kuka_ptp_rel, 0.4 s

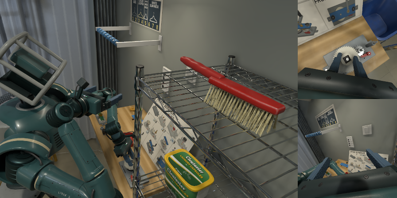R joints 76 31 -9 142 -106 88 41, 325 -84 499, 63 77 -7, 77 -63 0, 110. L joints 78 26 -94 115 -130 75 68, 438 -1 62, 43 -22 -88, -46 -89 0, 35. Torso joints 400. Base. Camera 332 -787 850, 19 86 -47, 98 -19 5

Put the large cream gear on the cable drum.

R: PTP_REL {A1 -0.06, A2 0.00, A3 -0.03, A4 -0.07, A5 -0.04, A6 -0.05, A7 -0.09}
L: PTP_REL {A1 -0.51, A2 -0.04, A3 -0.37, A4 -0.28, A5 -0.80, A6 -0.41, A7 0.08}
L: GRIP(0.4)
